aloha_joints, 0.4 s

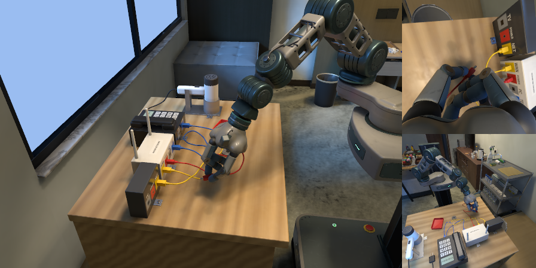R joints 55 -98 45 87 5 18 97, 597 233 65, 42 27 -87, 54 -84 0, 8, tips 0 -15 160, -16 0 127, 0 12 157, 23 0 96. Torso joints 564. Camera 493 912 638, 16 -83 -54, -99 -17 -3
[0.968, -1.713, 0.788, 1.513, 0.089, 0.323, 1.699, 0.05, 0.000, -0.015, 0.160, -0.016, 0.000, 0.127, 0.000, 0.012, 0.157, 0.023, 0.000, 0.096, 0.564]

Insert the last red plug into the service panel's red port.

[0.706, -1.580, 0.893, 1.297, 0.324, 0.485, 1.950, 0.00, 0.000, -0.010, 0.157, -0.019, 0.000, 0.123, 0.000, 0.000, 0.151, 0.024, 0.000, 0.098, 0.564]
